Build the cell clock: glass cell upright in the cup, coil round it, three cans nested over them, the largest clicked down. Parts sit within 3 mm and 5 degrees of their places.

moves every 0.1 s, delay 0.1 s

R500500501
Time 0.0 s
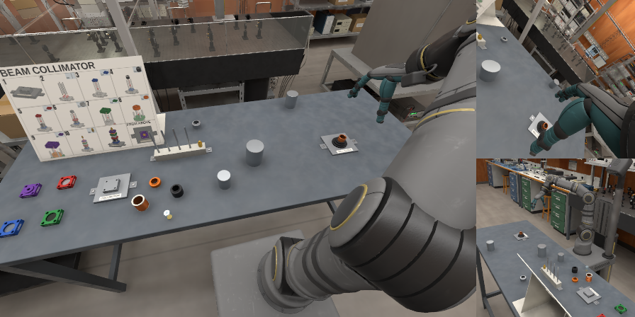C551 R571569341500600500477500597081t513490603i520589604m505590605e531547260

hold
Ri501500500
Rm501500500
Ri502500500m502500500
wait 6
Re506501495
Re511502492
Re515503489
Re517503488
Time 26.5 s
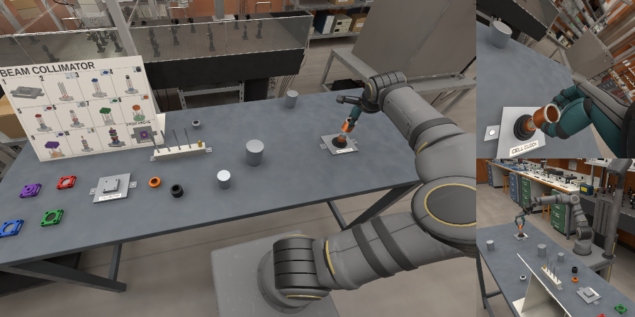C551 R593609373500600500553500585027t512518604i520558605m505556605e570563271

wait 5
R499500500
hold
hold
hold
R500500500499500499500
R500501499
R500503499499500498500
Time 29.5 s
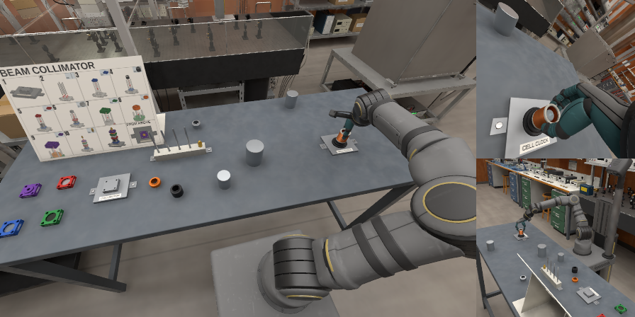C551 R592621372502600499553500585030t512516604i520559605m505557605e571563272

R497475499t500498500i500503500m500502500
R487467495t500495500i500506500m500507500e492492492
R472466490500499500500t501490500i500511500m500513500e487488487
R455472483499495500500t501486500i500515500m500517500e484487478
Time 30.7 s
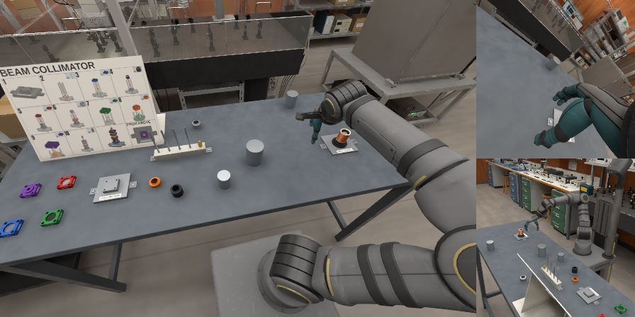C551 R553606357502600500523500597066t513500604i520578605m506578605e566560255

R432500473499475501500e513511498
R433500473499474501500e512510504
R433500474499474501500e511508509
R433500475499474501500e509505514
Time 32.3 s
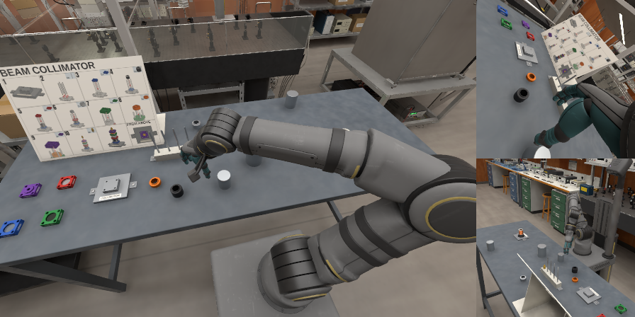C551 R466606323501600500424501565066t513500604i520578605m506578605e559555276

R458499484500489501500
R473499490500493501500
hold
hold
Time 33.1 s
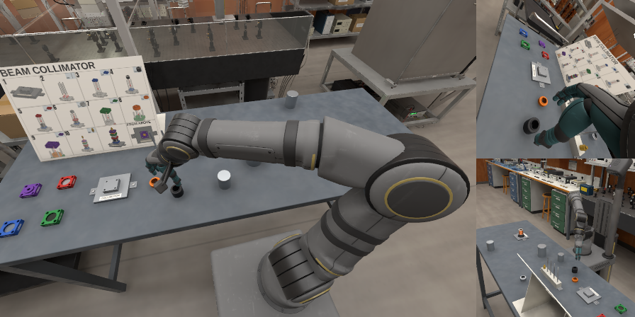C551 R450606317500600500415500553066t513500604i520578605m506578605e547551280

B503478500
B504462500
B505450500
B506443500
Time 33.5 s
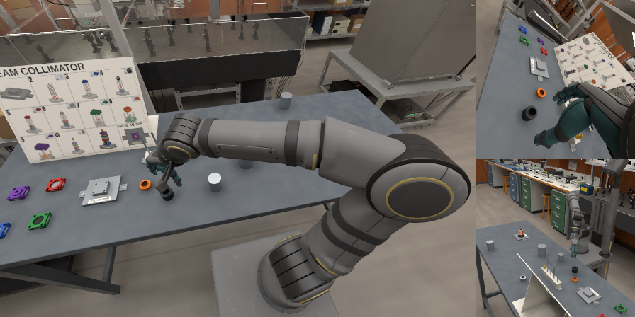C551 R450606317500600500415500553066t513500604i520578605m506578605e546551279

B507443500
B506448500
B505459500
B503475500
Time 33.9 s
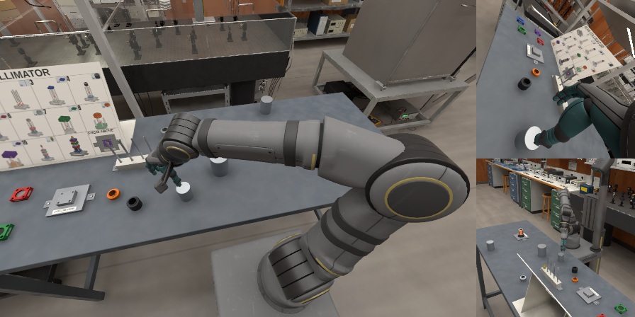C551 R450606317500600500415500553066t513500604i520578605m506578605e544551279

hold
hold
hold
hold
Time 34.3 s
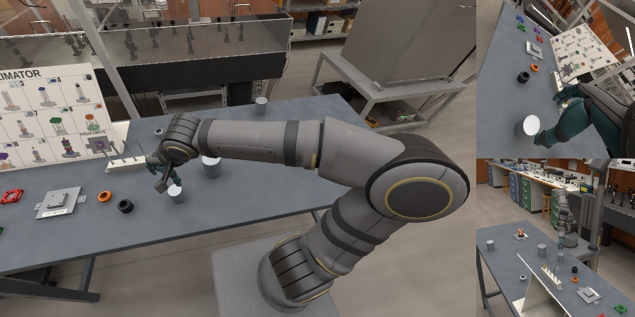C551 R450606317500600500415500553066t513500604i520578605m506578605e547551280

hold
hold
R502508501
R504516501
R504524501
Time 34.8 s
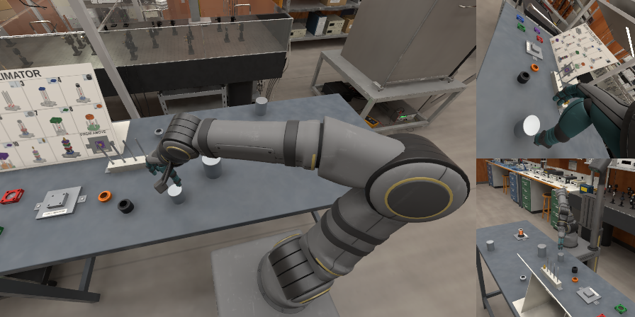C551 R450607317500600500415500553066t513500604i520578605m506578605e547551280

R504527500
R502524500
R501519500
R501511501
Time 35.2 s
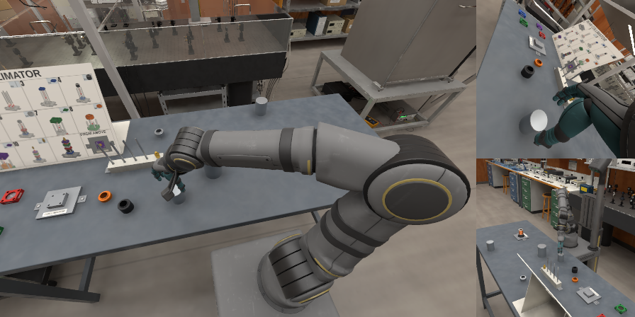C551 R451615317500600500415500553066t513500604i520578605m506578605e546551279

hold
hold
hold
hold
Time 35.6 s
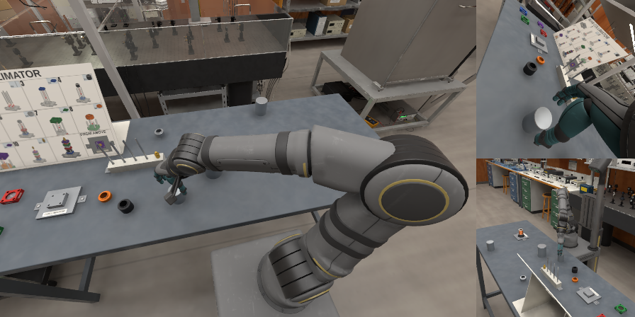C551 R451618317500600500415500553066t513500604i520578605m506578605e546550278

R499507501t500506500i500495500m500495500
R499515501
R499520501m500495500
R500519500t500505500i500495500m500495500
R500514500t500505500i500495500m500495500
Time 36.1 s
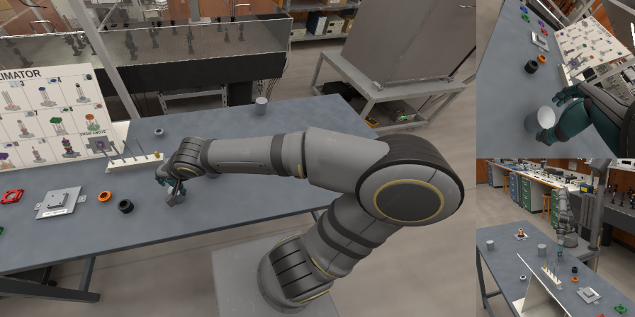C551 R451621317500600500415500553057t513505604i520574605m506574605e544550278

R500508501t500505500i500495500m500495500
R500504501t500505500i500495500m500495500
Rt500505500i500495500m500495500
Ri500495500m500495500
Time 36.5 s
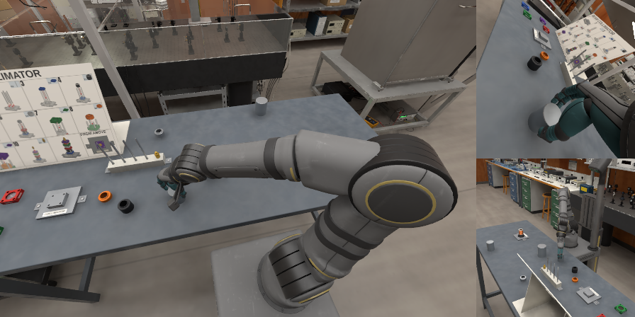C551 R450625317500600500415500553046t513510604i520568605m506568605e542549277

Rt500499500i500495500m500495500
Ri500495500m500495500
Ri500495500m500495500
Ri500497500m500494500
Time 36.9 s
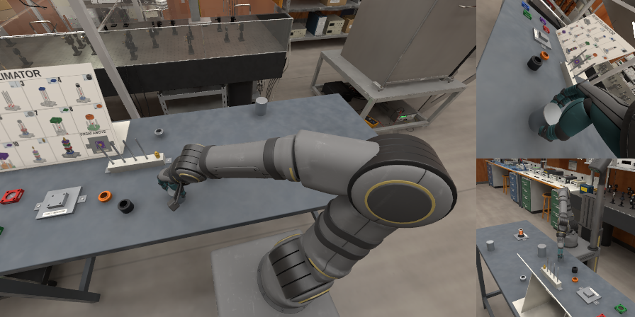C551 R450625317500600500415500553039t513511604i520562606m506562606e541549277

Rt500502500i500499500m500499500
Rt501511499i499496499m500497498
Rt501520497i499492498m500494497
Rt502524495i499489497m499490496
hold
R501493501t502523495i498488497m499489496
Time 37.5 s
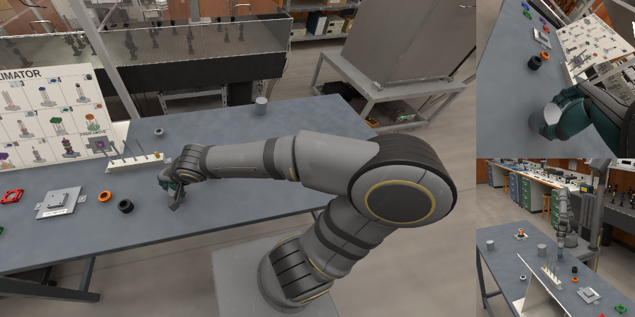C551 R451625317500600500415500553034t513513604i520560605m505560605e541549277

R501482501i498488497m500489497e511504505
R504466502500502500500
R510451504500505500500
R521444509500510500500
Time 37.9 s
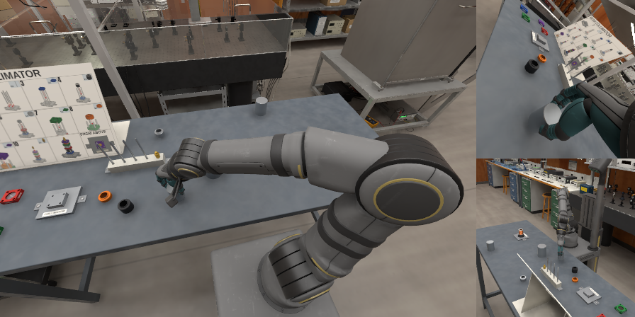C551 R451619317500600500416500553034t513513604i520560605m505559605e544550278

R535445515500515500500
R548455520500519500500e537513489
R557468524500523500500e537515485
R562481526500524500500e534516482
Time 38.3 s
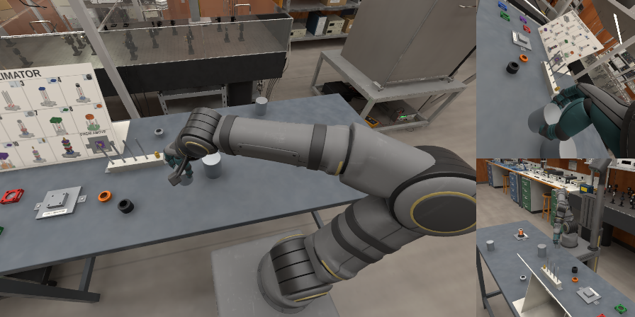C551 R462602322500600500425500566034t513513604i520560605m505559605e554553276

R563490526500525500500e529515477
R562496526500525499500e524513475
R561498525499525499500e518511475
R560500525499525499500e513509475
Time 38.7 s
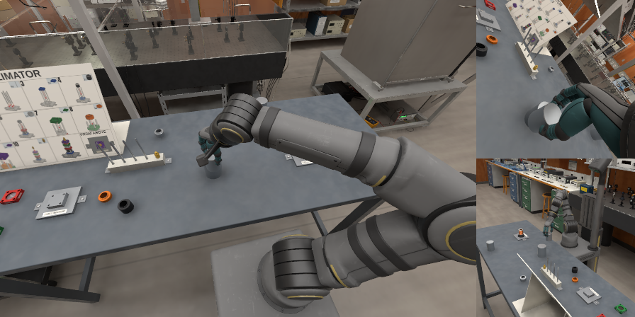C551 R482599330499600500446499584034t513513604i520560605m505559605e565558270

R559500525500525499500e510508475
R559500525500525499500t501523495e506506476
R559500525500526499500e503504478
R560500525500526500500e500502480
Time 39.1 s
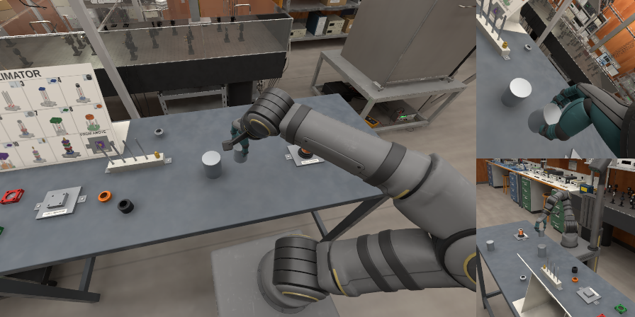C551 R500599337500600500471500596034t513513604i520560605m505559605e569561262

R561500525500526500500e497500482
R562500526500525499500e495498485
R564500527500525499500e492496489
R566501528500524499500e491495493
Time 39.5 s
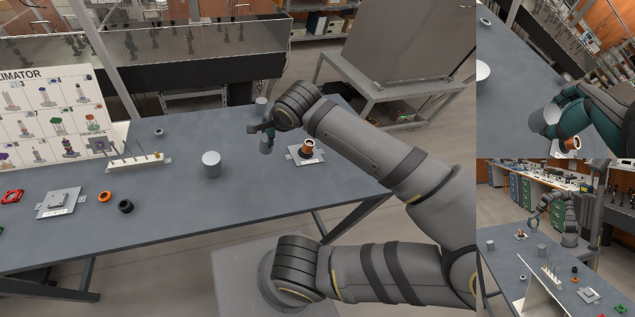C551 R520599345499600500499500600034t512513604i520559605m505559605e569562256

R568501529500523499500e490493497
R568502528500520499500e492494502
R567503528500515499500e496495506
R560507525500510499500e500499508
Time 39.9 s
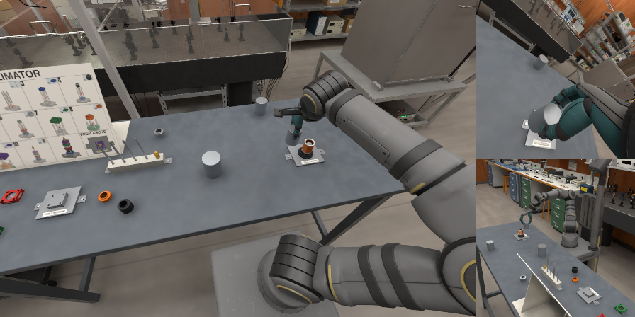C551 R541599354500600500523501597034t512513604i520559605m505559605e566560255

R549511521
R534515514
R519517508
R508515504
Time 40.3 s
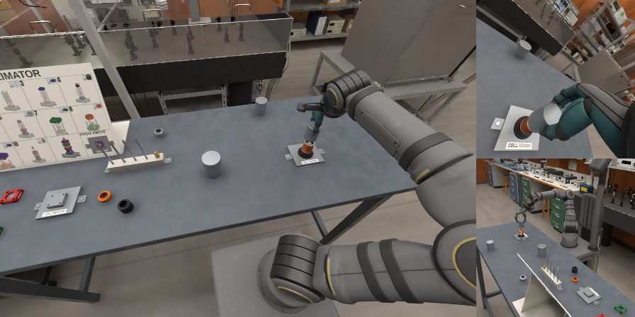C551 R557603360500600499529501596034t512513604i520559605m505559605e566560257

R502510502
hold
hold
hold
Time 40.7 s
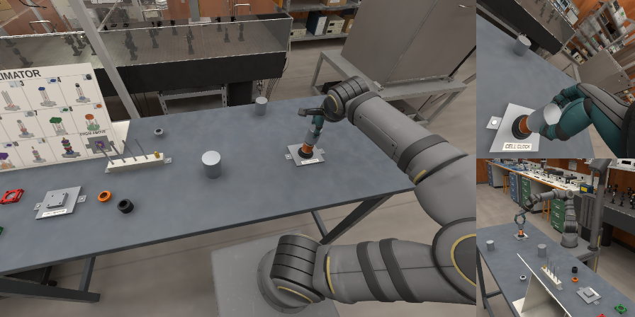C551 R558606360500600500529500596034t512513604i520559605m505559605e566560257

hold
R499501501
R499504502500500499500
R499509502
R500513501
R500518501
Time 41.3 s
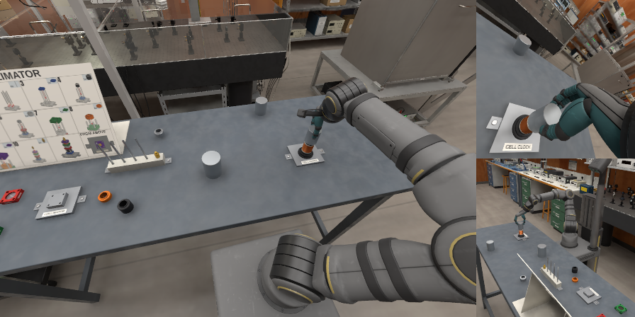C551 R558607361501600500529500596034t512513604i520559605m505559605e566560258

R500521500
R500523501e501500502
R500522500
R500519501
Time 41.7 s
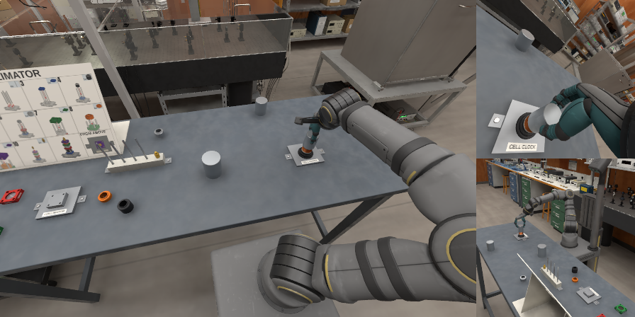C551 R558614360501600500529500596034t512513604i520559605m505559605e565559258

R500515500
R500510501
R500506500
R500503501
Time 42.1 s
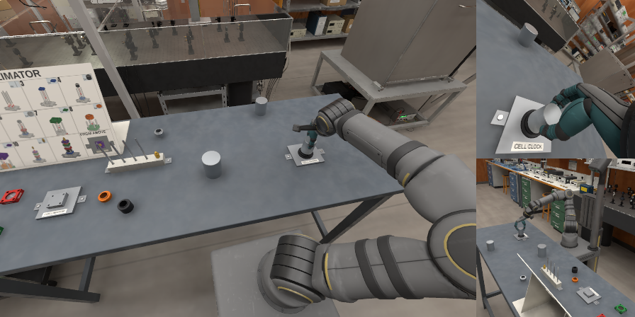C551 R558619360501600500529500596034t512513604i520559605m505559605e565559259

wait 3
Rt500512498i499494499m500494498
R500499500t500501500i500499500m500499500
R500497500t500499500i500501500m500501500
R500494500t500499500i500502500m500502500
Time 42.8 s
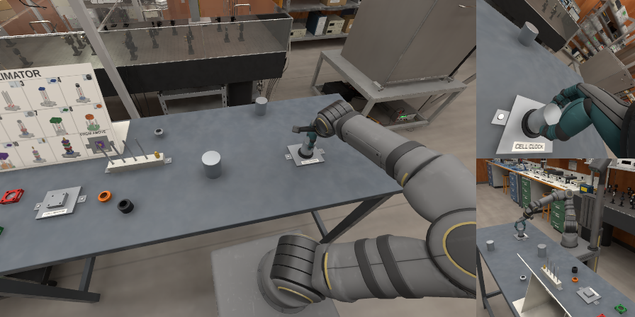C551 R558620361501600500529500596036t512512604i520560605m505560605e565559259

R499485501t500499500i500502500m500502500
R498477503t500498500i500503500m500503500
R493472512500498500500t500492500i500509500m500510500
R486473524500496500500t500488500i500514500m500515500e500498522
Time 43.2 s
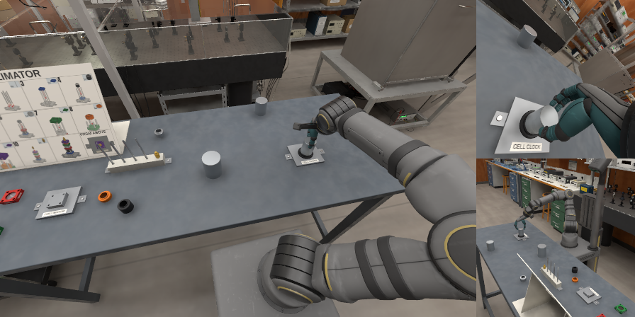C551 R557616361501600500529500596040t512510604i520562605m505562606e565559258

R477479540500493500500t500485500i500518500m500518500e497496539
R469485552500491501500t500491500e494497553
R464491561500489501500e491501562
R462495564501488500500e492509566
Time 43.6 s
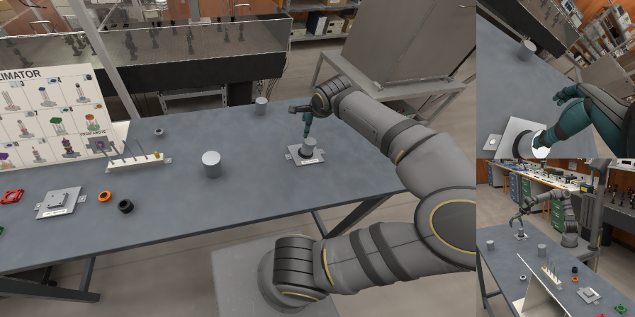C551 R552609371501600499523500597073t512495605i520580606m505580606e565558269

R462498565501488500500
R461499566501487500500
R461500566501487500500
R461502566501488500500
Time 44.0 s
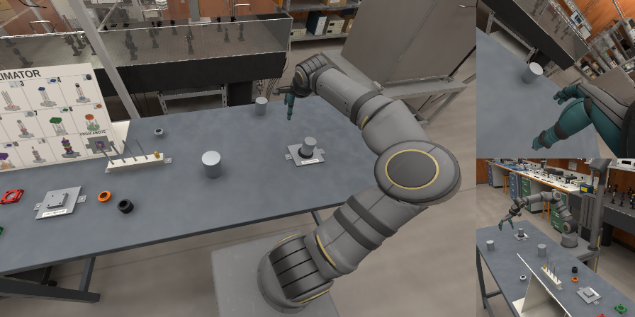C551 R540607391500600499510501599075t512495605i520582606m505582606e562562290

R462504564501489500500
R464507560501491500500
R470512550
R477516539
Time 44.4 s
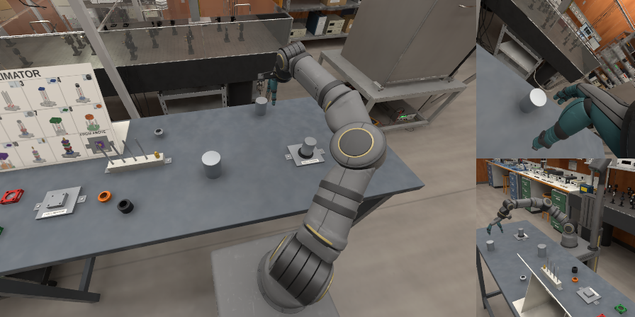C551 R528607412500600499497501600075t512495605i520582606m505582606e553574312

R486519524
R493518512
R498513504
hold
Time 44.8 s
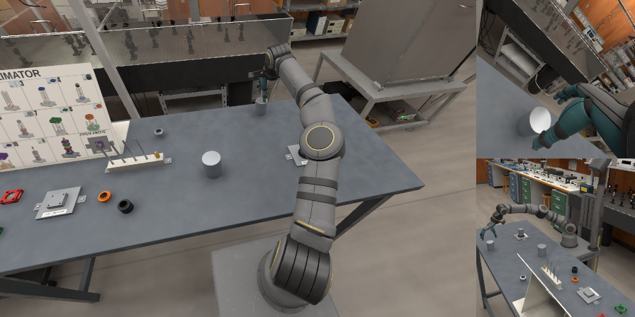C551 R522613422500600500495500600075t512495605i520582606m505582606e544582321

hold
hold
hold
hold
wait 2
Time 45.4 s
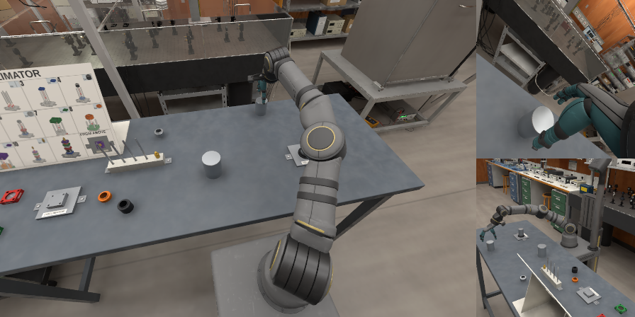C551 R522615422500600500495500600075t512495605i520582606m505582606e545582321

R501499500
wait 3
R501508500t500502500i500498500m500498500
R501516499t500504500i500496500m500496500
R501521499i500496500
R500519499t500504500i500496500m500496500
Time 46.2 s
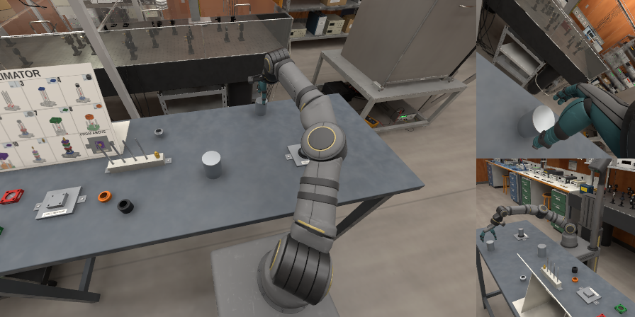C551 R522617422500600500495500600071t512497605i520580606m505581606e546582321

R499514500t500503500i500496500m500496500
R500508500t500503500i500496500m500496500
Rt500503500i500496500m500496500
Rt500503500i500496500m500495500
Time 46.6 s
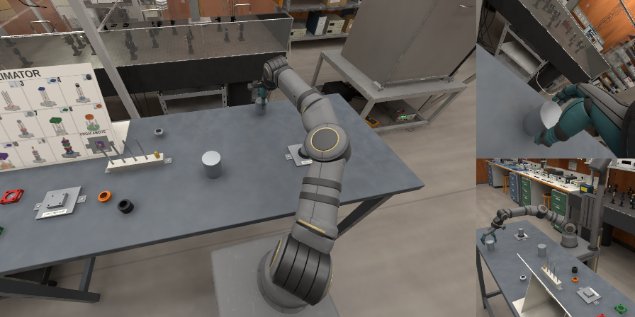C551 R522622422500600500495500600062t512501605i520575606m505576606e547583321

R500500500t500503500i500496500m500495500
Rt500503500i500496500m500495500
Rt500503500i500496500m500495500
Rt500503500i500496500m500495500
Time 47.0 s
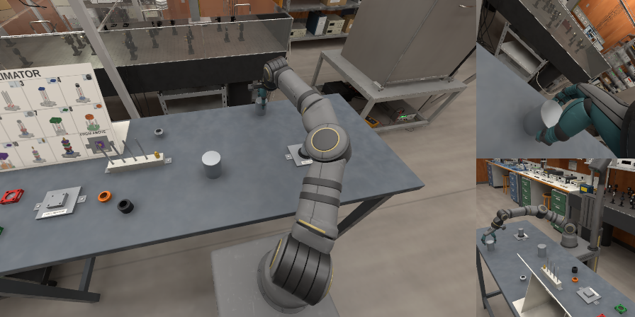C551 R522622422500600500495500600054t512505605i520571606m505570606e548583321

Rt500503500i500496500m500494500
Rt500503500i500495500m500494500
Rt500499500i500495500m500499500
Rt500504500i500498500m500497499
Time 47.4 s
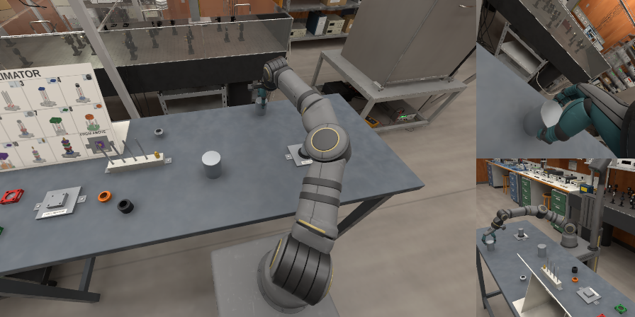C551 R522622422500600500495500600046t513507605i520566606m505565606e548583321

Rt501517498i499494499m500492497
Rt502529495i499489498m500487496
Rt502532493i499486497m500486495
Rt502532493i498484497m500483495
R500493500i498483496
R500483500
